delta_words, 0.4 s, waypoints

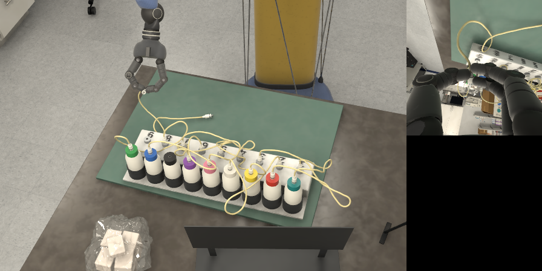R -305 1366 1350, -15 77 -62, 99 11 -10, 0, tips 0 -18 160, 15 2 160, -15 7 161. Base. Camera 1548, -6 77 64, 100 8 0

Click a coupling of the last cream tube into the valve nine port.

R down 1 near 11 tipnear 11 cw 21 tipright 16 close 1t500511494i500495497m500490495 B500500500
